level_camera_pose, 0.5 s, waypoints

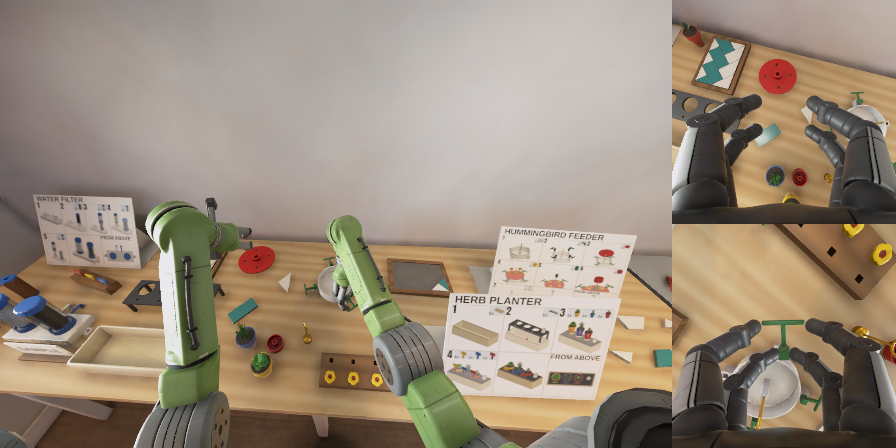R 49 643 392, 11 98 -19, -81 -3 -58, 46, tips 18 -31 147, 18 30 147, -18 12 147, -18 -13 147. L -284 437 437, -12 76 63, 98 -1 18, 46, tips 18 31 147, 18 -31 147, -18 -33 147, -18 33 147. Base. Camera 767, 0 65 76, 100 0 0
R512661348511598481419497442046t500500500i500500500m500500500r500500500 L429609359488576563598499518046t500500500i500500500m500500500r500500500 B500500500

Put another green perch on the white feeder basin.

R508672356509597476404502472046m500489496r500511496 L429609359489577563598499518046m500500501
